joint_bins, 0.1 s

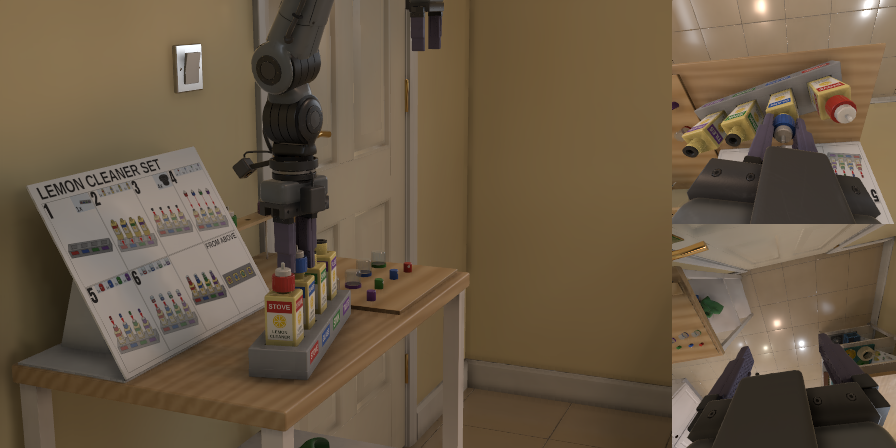R joints -38 111 22 127 -66 3 138, 349 -394 410, 0 0 -100, 0 -100 0, 94. L joints 58 85 -122 97 -27 -9 -98, 202 542 139, 0 0 -100, 27 96 0, 30. Torso joints 760. Base. Camera -477 1834 505, 42 -88 -21, -90 -43 -1

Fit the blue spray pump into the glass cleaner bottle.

128 128 128 128 128 128 128 255 128 128 128 128 128 128 89 35 128 128 128 128
